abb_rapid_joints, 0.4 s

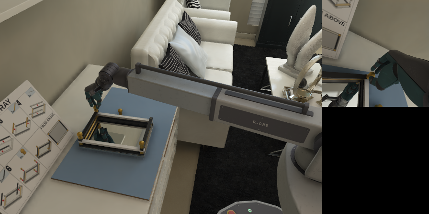R joints 8 87 296 -8 -53 16, 908 -109 97, 0 0 -100, 93 -36 0, 14, tips 15 32 122, 24 61 122, 6 61 123, -8 29 70, -17 31 61. Torso joints 614. Base. Camera 365 696 839, 22 -75 -63, -96 -29 2
MoveAbsJ [8.4,87.4,295.5,-7.9,-52.8,15.9], vmax, fine, tool0;
g_MoveTo 14.2;
Set_thumb [15.2,31.6,122.1];
Set_index [23.6,60.8,122.0];
Set_middle [5.7,60.8,122.6];
Set_ring [-7.7,29.1,69.8];
Set_little [-16.8,30.8,61.5];
Set_torso [614.2];
Set_base [0.0,0.0,0.0];

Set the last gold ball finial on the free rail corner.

MoveAbsJ [8.5,88.6,294.6,-7.7,-54.0,15.7], vmax, fine, tool0;
g_MoveTo 31.3;
Set_thumb [15.3,24.5,122.1];
Set_index [23.5,71.3,122.6];
Set_middle [5.7,71.4,122.6];
Set_ring [-8.6,31.2,74.9];
Set_little [-17.9,31.8,65.6];
Set_base [-0.1,0.0,0.0];
